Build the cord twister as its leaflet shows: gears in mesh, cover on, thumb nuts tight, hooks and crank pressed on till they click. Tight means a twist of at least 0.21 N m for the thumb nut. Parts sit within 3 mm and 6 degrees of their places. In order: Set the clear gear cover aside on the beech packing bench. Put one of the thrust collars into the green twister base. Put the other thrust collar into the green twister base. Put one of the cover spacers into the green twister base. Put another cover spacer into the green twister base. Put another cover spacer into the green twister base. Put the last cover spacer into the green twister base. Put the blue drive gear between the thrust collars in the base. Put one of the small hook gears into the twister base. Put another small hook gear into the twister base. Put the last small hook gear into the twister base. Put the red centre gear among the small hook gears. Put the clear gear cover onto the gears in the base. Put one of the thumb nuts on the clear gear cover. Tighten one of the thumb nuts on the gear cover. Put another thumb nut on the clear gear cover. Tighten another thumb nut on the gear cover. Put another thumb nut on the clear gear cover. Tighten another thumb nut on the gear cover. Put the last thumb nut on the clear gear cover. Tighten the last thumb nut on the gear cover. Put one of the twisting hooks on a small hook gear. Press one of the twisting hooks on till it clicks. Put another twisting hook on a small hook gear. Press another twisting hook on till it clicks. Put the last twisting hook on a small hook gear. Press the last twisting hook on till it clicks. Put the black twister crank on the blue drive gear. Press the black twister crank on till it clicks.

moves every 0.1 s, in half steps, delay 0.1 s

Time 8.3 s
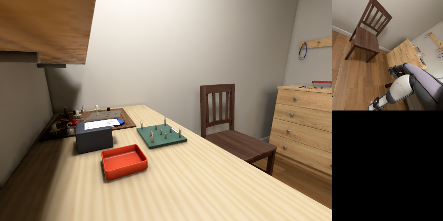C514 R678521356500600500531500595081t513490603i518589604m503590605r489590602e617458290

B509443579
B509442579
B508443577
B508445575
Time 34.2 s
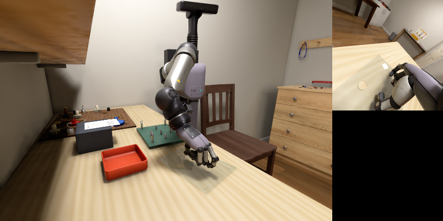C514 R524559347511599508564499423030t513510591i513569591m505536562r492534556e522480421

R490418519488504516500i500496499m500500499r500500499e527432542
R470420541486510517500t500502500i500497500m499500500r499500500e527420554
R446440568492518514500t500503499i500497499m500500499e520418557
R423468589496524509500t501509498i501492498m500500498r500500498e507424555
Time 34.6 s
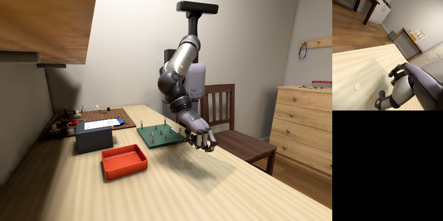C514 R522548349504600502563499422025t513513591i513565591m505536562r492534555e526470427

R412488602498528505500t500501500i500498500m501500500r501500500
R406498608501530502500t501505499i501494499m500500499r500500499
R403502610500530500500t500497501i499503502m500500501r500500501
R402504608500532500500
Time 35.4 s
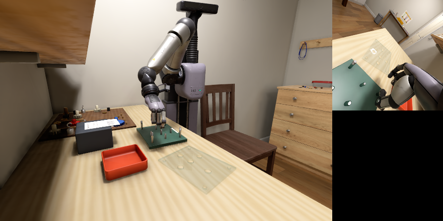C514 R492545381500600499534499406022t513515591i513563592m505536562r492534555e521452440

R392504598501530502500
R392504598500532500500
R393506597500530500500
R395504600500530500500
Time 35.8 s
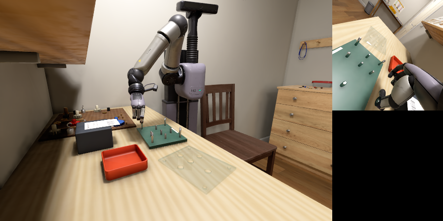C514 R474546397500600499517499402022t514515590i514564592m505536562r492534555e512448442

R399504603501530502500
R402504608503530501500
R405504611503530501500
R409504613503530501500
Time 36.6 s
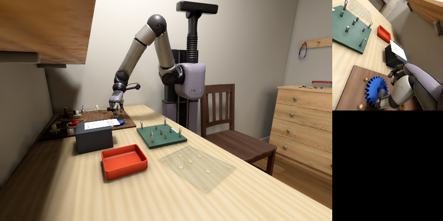C514 R441548432500600499483500401022t514515590i514564592m505536562r492534555e488448445

R415504619500530500500e418540497
R415504619501530502500
R414504618503532501500
R415504617503532501500e413550516
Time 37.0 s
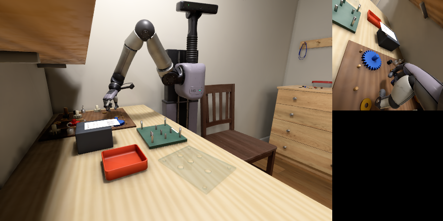C514 R427549452500600499467499406022t514515590i514564592m505536562r492534555e475453445

R416506618500532500500e412562514
R421506614501532502500
R425504605501530502500e424570519
R443506583501522502500e439564513
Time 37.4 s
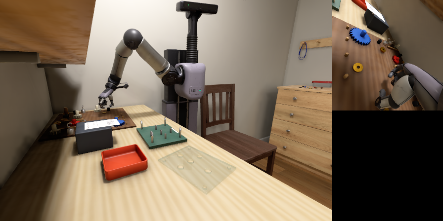C514 R413550471500600499450500413022t514515590i514564592m505536562r492534555e460462448

R463514557501514502500
R482516530500508500500
R492512511
R496506502
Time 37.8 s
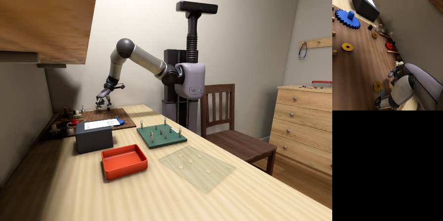C514 R405552482500600500441500419022t514515590i514564592m505536562r492534555e452471451

hold
hold
hold
hold
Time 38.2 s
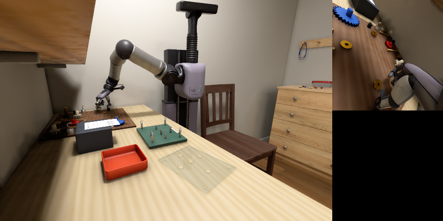C514 R404553482500600499441500419022t514515590i514564592m505536562r492534555e451472451

R504506498
R503516496
R504530495
R502538495
R502536495
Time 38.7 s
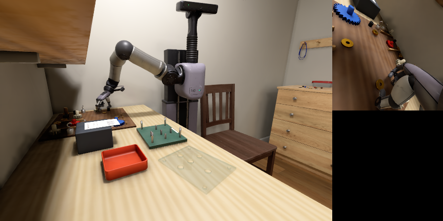C514 R404556482500600500441500419022t514515590i514564592m505536562r492534555e450472451

R503530496
R504522498
R502516499
R502510499e497512495
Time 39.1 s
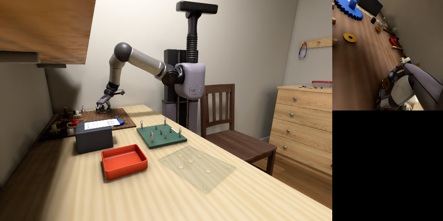C514 R404561481500600499441500419022t514515590i514564591m505536562r492534555e449475452

hold
hold
hold
hold
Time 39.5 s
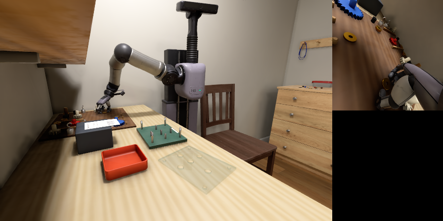C514 R404561481500600499441499419022t514515590i514563591m505536562r492534555e448476452

R503502501
Rt500503500i500497501
R503500501t500504500i500496501
hold
Rt501503501i501496501
Ri501496501
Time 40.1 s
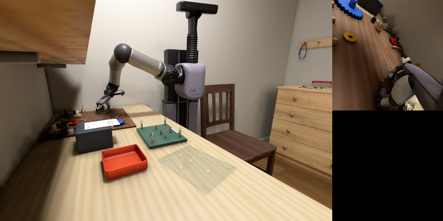C514 R404561481500600499441499419017t514519590i514560591m505536562r492534555e448476451

Rt500502500i500496500
Rt500503500i500495501
hold
Rt500499500i500500501
Rt500501499i500498499m500500499r500500499
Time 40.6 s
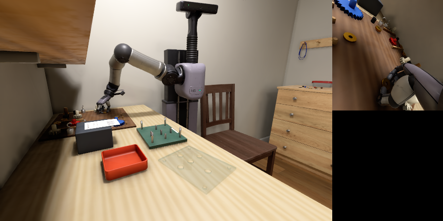C514 R404561481500600499441499419012t514521591i514556592m505536562r492534555e448476451

Rt500503498i500497498m500500497r500500497
Rt501505499i501496499
Rm500500497r500500498
Rm500500497r500500498
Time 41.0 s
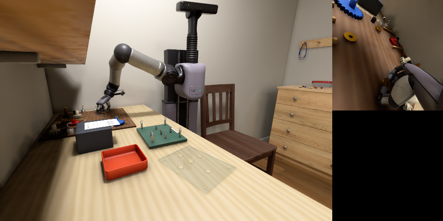C514 R404561481500600499441500419012t514522590i515556591m505537560r492534553e448476451

Rt500503499r500500498
Rm500500497r500500498
hold
R502498499m500500498r500501498
R502490499
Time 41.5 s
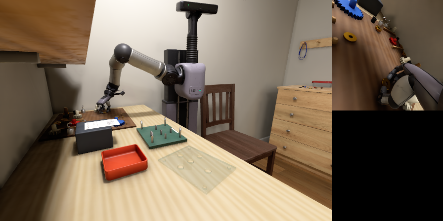C514 R404561482500600499441500419011t514522590i515556591m505537556r492534550e448476451

R504480498
R504472498
R514472488501496502500
R530478472501488502500
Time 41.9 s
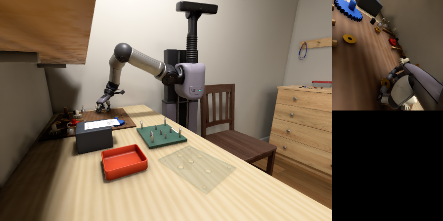C514 R404559481500600500441500419011t514522591i515556592m505537555r492535549e449475451

R553482451500476500500
R578484430500466500500
R592484414500458500500
R600482404500454500500e576448463
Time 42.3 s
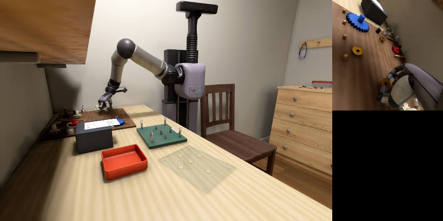C514 R411556475500600500450500414011t514522591i515556592m505537555r492535549e455470447

R599482398500450500500e581450465
R595482394499450498500e587454467
R589482392501450497500e590462469
R584482391502450499500
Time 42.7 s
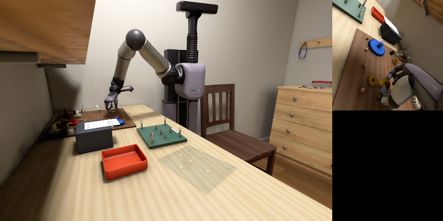C514 R427553459499600500474500403011t514522591i515555592m505537555r492535549e468462441

R586482390500450500500
R588482390500450500500
R592482393499452498500
R598482396499454498500
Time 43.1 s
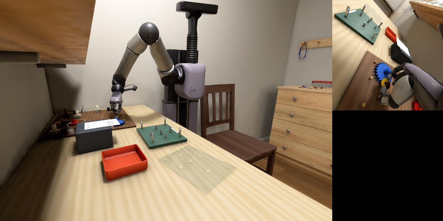C514 R440550440499600500502500400011t514522591i515555592m505537555r492535549e484457436

R603482401499456498500
R607482403500456500500
R610484408500456500500
R613484411498456501500
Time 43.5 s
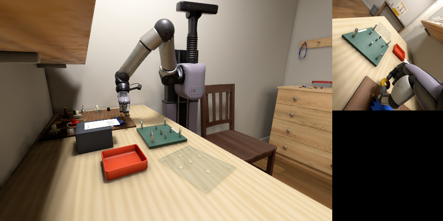C514 R457548424500600501528501404011t514522591i515555592m505537555r492535549e501454435

R615484415499454498500
R617482418499454498500
R619484422499454498500
R619484426499456498500
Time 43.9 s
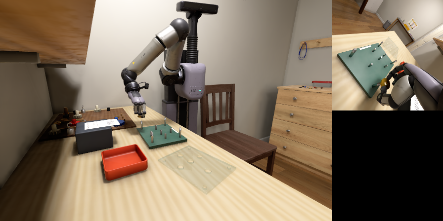C514 R475545409500600500551501414011t514522591i515555592m505537555r492535549e516454436

R607500437499460498500
R583526452499468498500
R554544470499480498500i500495498m500501499r500501499
R529546486498488501500
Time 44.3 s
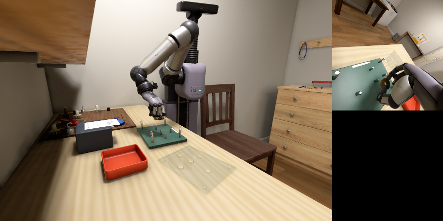C514 R492545398500600501570500428011t514522591i515555592m505537555r492535549e526456438

R511534496
R504520500
R503510501
R502504499
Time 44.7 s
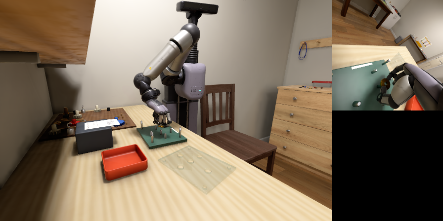C514 R496552396500600500573500432012t514522591i514555592m505538554r492536548e526459435

hold
hold
hold
R500502500
R500506500
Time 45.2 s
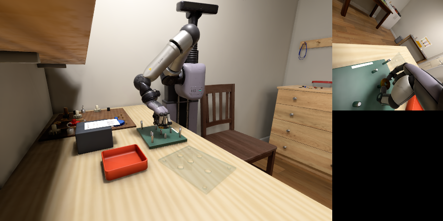C514 R496552396500600500573500432012t514522591i514555592m505538554r492536548e526460434

R497510499
R496510497
R498508501
R501504506
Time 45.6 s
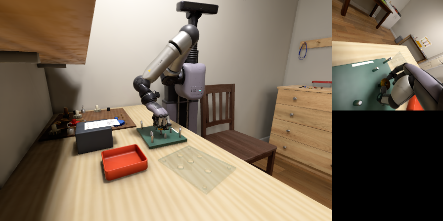C514 R495554395500600500573500432012t514522591i514555592m505538554r492536548e525461433

R504502507
R507500505
R507500501
R505502497
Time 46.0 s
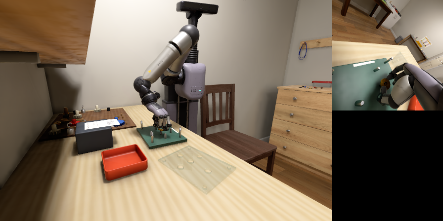C514 R496555396500600500573500432012t514522591i514555592m505538554r492536548e525461433

R503512496
R501522497
R500528500
R501528502
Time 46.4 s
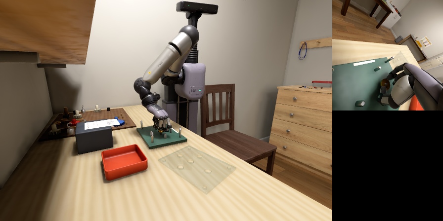C514 R496557395500600500573500432012t514522591i515555591m505538554r492536548e525462432

R501518502
hold
hold
hold
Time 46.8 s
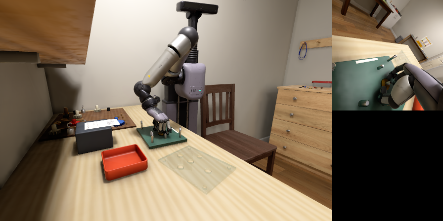C514 R496559395500600500573500432012t514522590i514555591m505538554r492536548e524463431

R501504502t500501500i500498499
R501502502t500500501i500499500
R501500502t500498500i500501500
R501496502t500497500i500503500
R501480502t499495500i499505500
R497460504t500499500i500502500m500500501r500500501
R486440517500502500500t499496500i499505500m500499504r500499504
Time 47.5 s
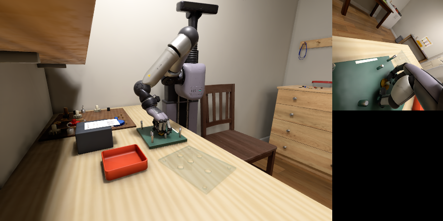C514 R496558395500600500573500432018t514518591i514559591m505538554r492536548e524463431

R472430531m500500505r500498505
R448442555500504500500m500500505r500498505
R427464574m500500504r500499504
R414484588500504500500m500499503
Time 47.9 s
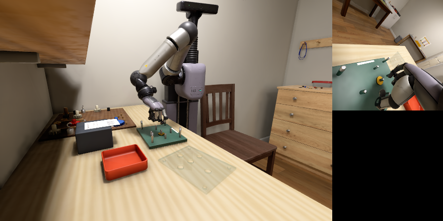C514 R490548401500600500572500431022t513515591i514563591m505537560r492534553e524457436

R407496594502504499500
R407502596502506499500m500500501
R407504596
R405506597500506500500
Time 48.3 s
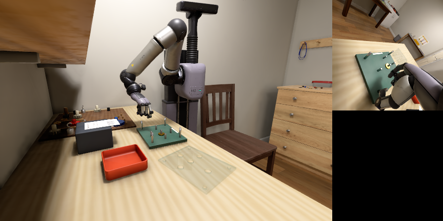C514 R475547416500600500571500429022t513515590i513563591m505536562r492534555e512454435

R405506597
R405504597501504502500
R405504597501504502500
R405504597501506502500
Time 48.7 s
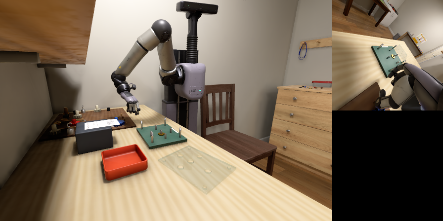C514 R459548432500600499569499427022t513515590i513563591m505537562r492534555e495455434

R405504597
R406506599503506501500
R408506595
R416506589503504501500
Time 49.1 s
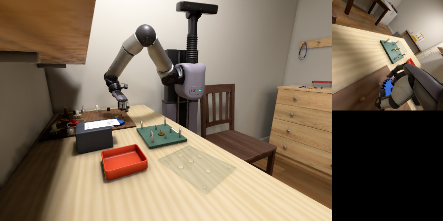C514 R443549447500600499566499425022t513515590i513563591m505537562r492534555e478459436

R427506576500504500500e421530534
R448510555
R469516535
R486514517
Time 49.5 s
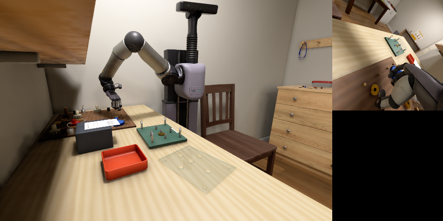C514 R431551459501600499565499424022t513515590i513563591m505537562r492534555e465465441

R496510505
hold
hold
hold
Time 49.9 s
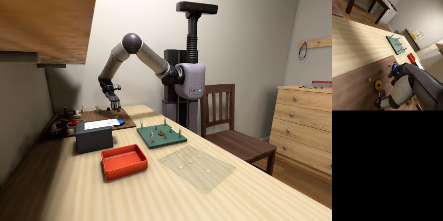C514 R430552460500600499565499424022t513515590i513563591m505537562r492534555e462466443

R504508498
R504516498
R505530497
R505536497
R504536495
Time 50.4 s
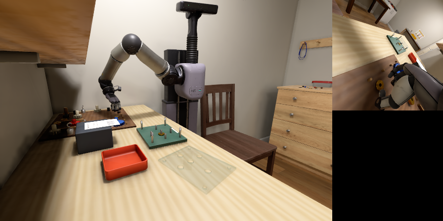C514 R430555460500600500565500424022t513515590i513563591m505537562r492534555e461467443

R502530499
R502522499501500502500
R503516501
R503510501
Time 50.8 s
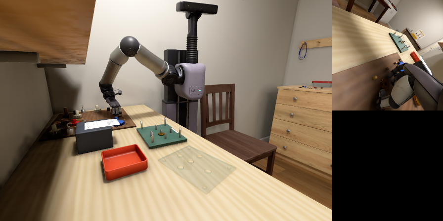C514 R430560460500600500565500424022t513515590i513563591m505537562r492534555e459470443

hold
Ri500501501
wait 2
R502502499i500501502
Rt501504501i500497502
Rt501504500i500496501
